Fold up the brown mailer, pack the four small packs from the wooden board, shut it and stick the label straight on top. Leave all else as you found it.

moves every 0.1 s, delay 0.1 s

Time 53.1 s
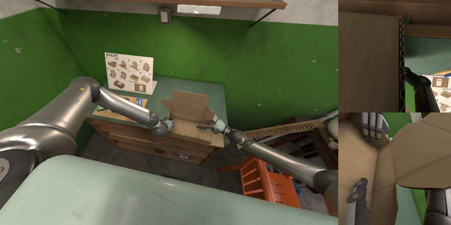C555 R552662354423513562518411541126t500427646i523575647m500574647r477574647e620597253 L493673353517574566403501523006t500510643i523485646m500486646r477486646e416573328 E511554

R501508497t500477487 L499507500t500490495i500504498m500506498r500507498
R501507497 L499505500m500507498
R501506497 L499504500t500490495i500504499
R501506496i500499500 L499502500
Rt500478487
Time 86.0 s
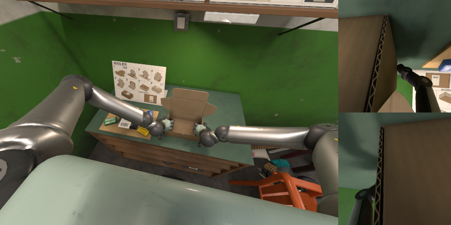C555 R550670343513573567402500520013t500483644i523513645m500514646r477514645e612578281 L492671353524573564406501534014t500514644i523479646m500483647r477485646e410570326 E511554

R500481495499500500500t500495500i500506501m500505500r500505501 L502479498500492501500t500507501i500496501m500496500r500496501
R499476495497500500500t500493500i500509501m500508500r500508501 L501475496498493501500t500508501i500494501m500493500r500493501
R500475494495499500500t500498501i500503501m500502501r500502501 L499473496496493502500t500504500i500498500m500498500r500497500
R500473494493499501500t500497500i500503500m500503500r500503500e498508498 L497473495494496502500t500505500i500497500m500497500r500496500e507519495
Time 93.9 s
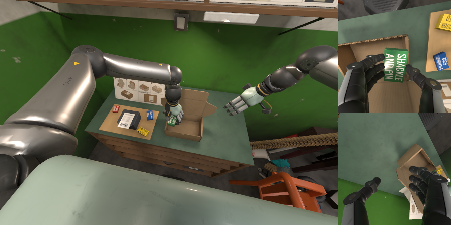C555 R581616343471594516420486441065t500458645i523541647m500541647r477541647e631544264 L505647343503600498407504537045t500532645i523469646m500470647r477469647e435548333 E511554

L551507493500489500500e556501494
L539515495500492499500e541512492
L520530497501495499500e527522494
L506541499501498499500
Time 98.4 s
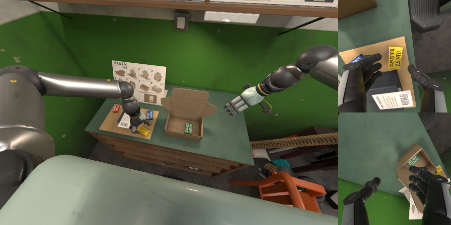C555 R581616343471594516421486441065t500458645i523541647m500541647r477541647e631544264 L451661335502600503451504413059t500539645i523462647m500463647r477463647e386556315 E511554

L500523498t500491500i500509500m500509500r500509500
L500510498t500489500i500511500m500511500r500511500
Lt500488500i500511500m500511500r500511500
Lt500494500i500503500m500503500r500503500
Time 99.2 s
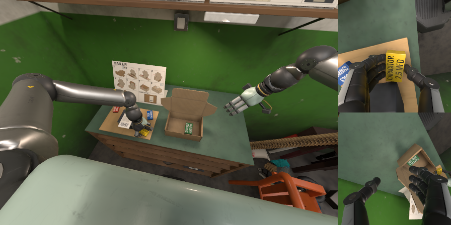C555 R581616343471594516421486441065t500458645i523541647m500541647r477541647e631544264 L451673334502600504451505413036t500528645i523474646m500474647r477474647e388561316 E511554

L500497499i500508498m500508498r500508498
L500490499
L500480500i500507499
L500464500t500487497
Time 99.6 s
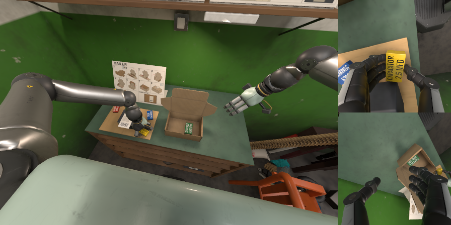C555 R581616343471594516421486441065t500458645i523541647m500541647r477541647e631544264 L451671334502600504451505413035t500527645i523475646m500475646r477475646e387561316 E511554

L499453499e494476498
L500453499e494476498
L499461498e496481498
L499477499e500489500
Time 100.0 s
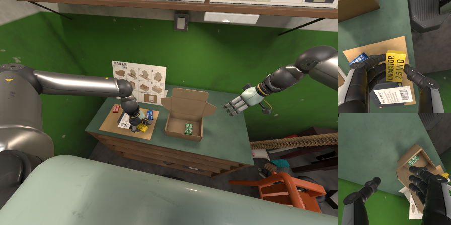C555 R581616343471594516421486441065t500458645i523541647m500541647r477541647e631544264 L451653335502600505451505413035t500527645i523475647m500475646r477475646e384552314 E511554

hold
hold
hold
hold
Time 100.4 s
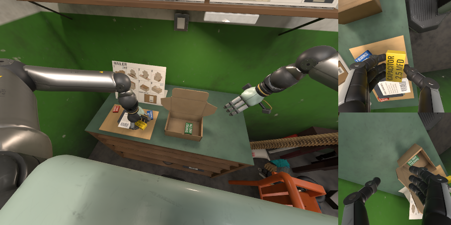C555 R581616343471594516421486441065t500458645i523541647m500541647r477541647e631544264 L451647335502600504451505413035t500527645i523475647m500475646r477475646e383549314 E511554

L500499498
L510499500500506500500
L528499504500516500500
L545499507500526500500
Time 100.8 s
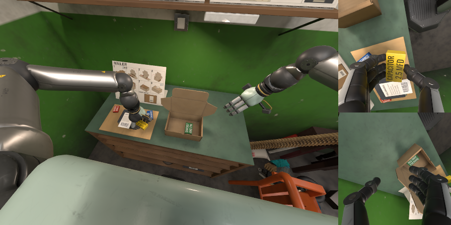C555 R581616343471594516420486441065t500458645i523541647m500541647r477541647e631544264 L454647335502600504445505416035t500527645i523475647m500475646r477475646e385549315 E511554

L556499509500533500500e551497529
L562499510500537500500e558496528
L562499510500537500500e561496523
L562499509500537500500
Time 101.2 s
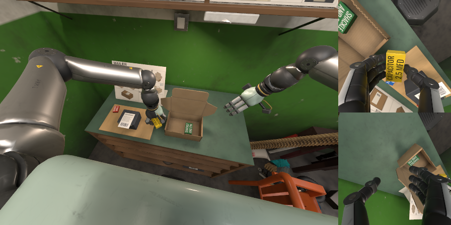C555 R581616343471594516420486441065t500458645i523541647m500541647r477541647e631544264 L479647339504600502411504454035t500527645i523475647m500475646r477475646e405548327 E511554

L561498509500537500500
L557503508500534499500
L548510507501529499500
L531522505501520500500e540509500
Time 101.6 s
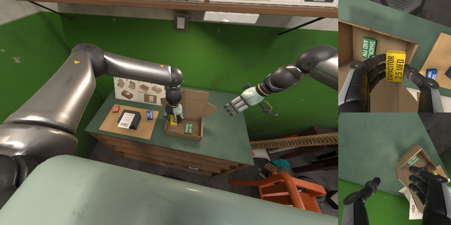C555 R581616343471594516421486441065t500458645i523541647m500541647r477541647e630544264 L505648343504600499400504505035t500527645i523475647m500475646r477475646e432547333 E511554

L514536502500510500500
L502543500500503499500
L498542499
L497535499
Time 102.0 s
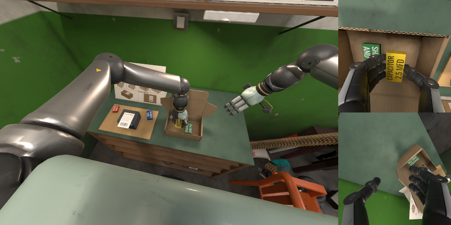C555 R581615343471594516420486441065t500458645i523541647m500541647r477541647e630544264 L511664344504600499402504519035t500527645i523475647m500475646r477475646e444554333 E511554

L499523499
L499512499t500494498i500504499m500503499r500503499
Lt500501500i500501500m500501500r500501500
Li500499500m500499500r500499500
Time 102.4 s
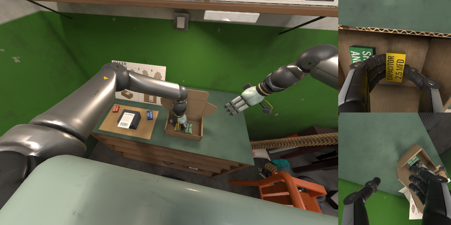C555 R581615343471594516421486441065t500458645i523541647m500541647r477541647e630544264 L511673344504600499402505519036t500528645i523474647m500474646r477475646e446562332 E511554

hold
Lt500500499i500498500m500498500r500498500
Lt500501500
Lt500505500i500495500m500495500r500495500
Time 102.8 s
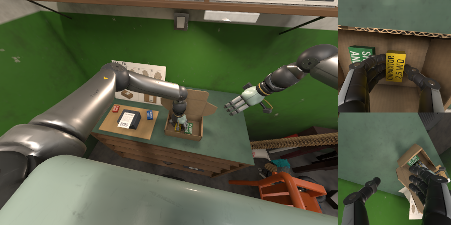C555 R581615343471594516421486441065t500458645i523541647m500541647r477541647e630544264 L511673344505600499402505519039t500530645i523473647m500473647r477473647e446562332 E511554

Li500495500m500495500r500495500
hold
hold
L499492499t500501500
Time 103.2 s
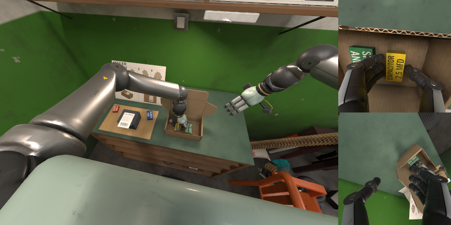C555 R581615343471594516421486441065t500458645i523541647m500541647r477541647e630544264 L511673344505600499402505519048t500534645i523468647m500468647r477468647e446562332 E511554

L499479499e500485502
L499463500
L499449499
L495450499500503500500t500502500i500498500m500498500r500498500
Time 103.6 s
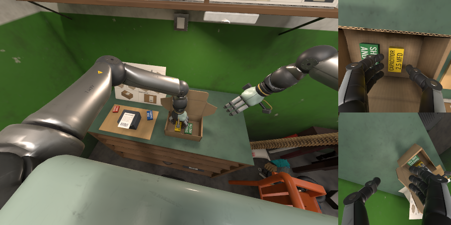C555 R581616343471594516421486441065t500458645i523541647m500541647r477541647e630544264 L511662344505600499402505519048t500534645i523468647m500468647r477468647e444556332 E511554

L489460501500506500500
L482476502500510501500t500503500i500497500m500497500r500497500
L476490502499514501500t500503500i500497500m500497500r500496500
L472498503499516500500t500503500i500497500m500497500e481491499
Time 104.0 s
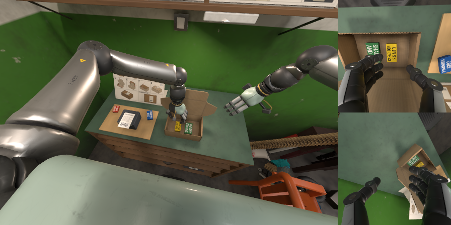C555 R581616343471594516421486441065t500458645i523541647m500541647r477541647e630544264 L506647345504600499405504530053t500536645i523466647m500466647r477466646e437546333 E511554

L471500503500517500500t500505500i500495500m500495500r500495500
L472500503500517500500t500503500i500497500m500497500r500498500
L471500502500517501500t500505500i500495500m500495500r500495500
L471500503500517501500t500503500i500498500m500498500r500498500
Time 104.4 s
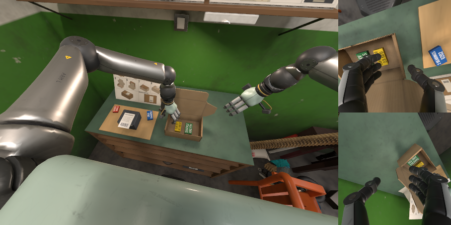C555 R581616343471594516421486441065t500458645i523541647m500541647r477541647e631544264 L494648347504600498416504554060t500540645i523461647m500462647r477462646e428542332 E511554

L472500503500516500500t500505500i500495500m500495500r500495500
L472500502500516500500t500503500i500498500m500498500r500498500
L471500503500517500500t500505500i500495500m500495500r500495500
L472500504500517500500t500503500i500498500m500498500r500498500
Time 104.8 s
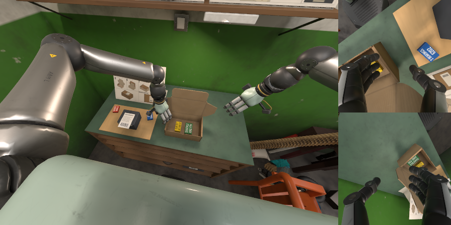C555 R581616343471594516421486441065t500458645i523541647m500541647r477541647e631544264 L482648348503600498432504573068t500544645i523458647m500458647r477458647e418540330 E511554

L472500505500517501500t500505500i500495500m500495500r500495500e485492495
L474500511500517501500t500503500i500498500m500498500r500498500e489492496
L476499520500516500500t500505500i500495500m500495500r500495500e493494497
L477500527500516500500t500502500i500498500m500498500r500498500
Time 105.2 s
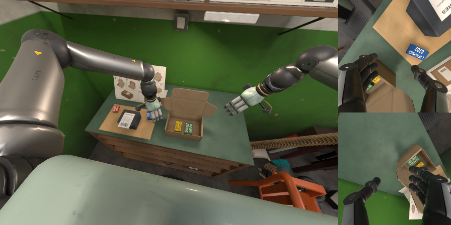C555 R581616343471594516421486441065t500458645i523541647m500541647r477541647e631544264 L470648353502600497454503589076t500548645i523454647m500454647r477454647e411537328 E511554

L477500531501517501500t500505500i500495500m500495500r500495500
L479500530501516500500t500502500i500498500m500498500r500498500e501503501
L482499525500514500500t500505500i500495500m500495500r500495500e499507501
L487500516500509500500t500508500i500493500m500493500r500493500e500507501
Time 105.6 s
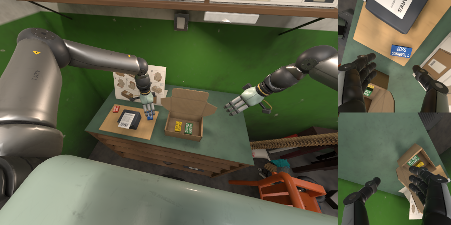C555 R581616343471594516421486441065t500458645i523541647m500541647r477541647e631544264 L460649366501600497477503597084t500551645i523450647m500450647r477450647e410536327 E511554

L494499507501504500500t500508500i500493500m500493500r500493500
L499499501m500495500r500495500
hold
hold
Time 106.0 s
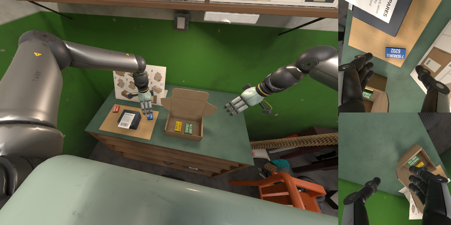C555 R581616343471594516421486441065t500458645i523541647m500541647r477541647e631544264 L458648369501600498483503598098t500559645i523443647m500443647r477443647e410538327 E511554

L500517499
L500535499500501500500
L499544499
L499544500t500497500i500501500m500501500r500501500e510535504
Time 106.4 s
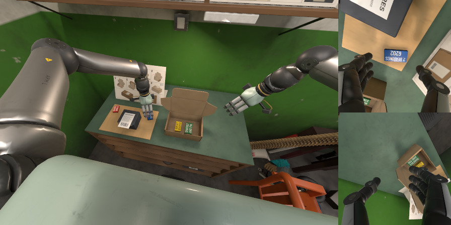C555 R581616343471594516421486441065t500458645i523541647m500541647r477541647e631544264 L458658370501600497483503599099t500559645i523443647m500442647r477442647e411542329 E511554

L499536499t500493500i500504500m500504500r500505500e508533503
L499523498t500490500i500508500m500508500r500508500
L500511498t500490500i500510500m500510500r500510500
Li500511500m500511500r500511500
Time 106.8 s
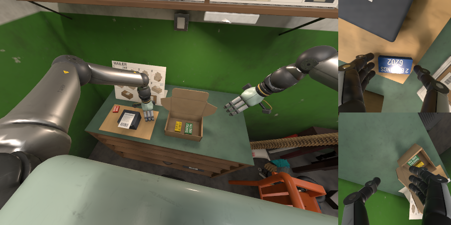C555 R581616343471594516421486441065t500458645i523541647m500541647r477541647e631544263 L458673369501600497483503599087t500552645i523448647m500448647r477448647e414554329 E511554

Lt500495500i500511500m500511500r500511500
Lt500505500i500499500m500499500r500499500
L499499500t500499501i500498500m500499500r500499500
L499499500t500492501i500501500m500501500r500501500
